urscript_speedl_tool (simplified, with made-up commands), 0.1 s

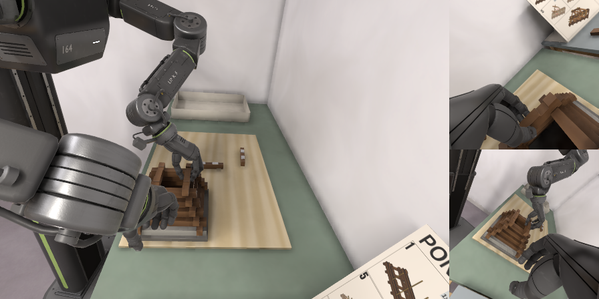R -101 314 255, 0 100 0, 13 0 99, 28, tips 13 19 105, 18 60 106, 3 59 105, -11 60 102, -23 61 92. L -69 407 521, 3 100 -1, -100 3 3, 13, tips 13 -26 105, 17 -52 106, 3 -52 105, -11 -51 103, -23 -48 92. Base. Camera 556, 4 52 85, 100 -8 0

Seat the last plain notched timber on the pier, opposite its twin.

right: speedl(in_tool([0.000, 0.000, 0.000, 0.00, 0.00, 0.00]), a=5)
right: rq_move(169)
right: set_thumb([0.000, 0.000, 0.000])
right: set_index([0.000, 0.000, 0.000])
right: set_middle([0.000, 0.000, 0.000])
right: set_ring([0.000, 0.000, 0.000])
right: set_little([0.000, 0.000, 0.000])
left: speedl(in_tool([0.000, 0.000, 0.000, 0.00, 0.00, 0.00]), a=5)
left: rq_move(255)
left: set_thumb([0.000, 0.000, 0.000])
left: set_index([0.000, 0.000, 0.000])
left: set_middle([0.000, 0.000, 0.000])
left: set_ring([0.000, 0.000, 0.000])
left: set_little([0.000, 0.000, 0.000])
set_base([0.000, 0.000, 0.00])
